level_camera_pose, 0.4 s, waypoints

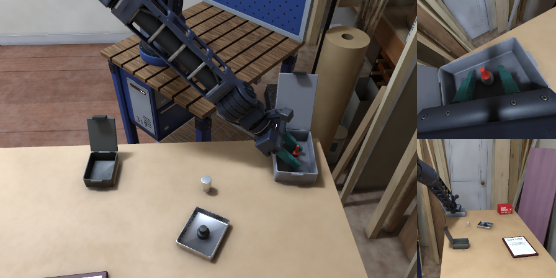R 228 694 607, 72 66 -20, -26 0 -96, 46. Camera 718, 0 72 69, 100 0 0
R557674402572566480474500404046

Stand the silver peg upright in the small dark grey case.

R550664401571566474466500406046
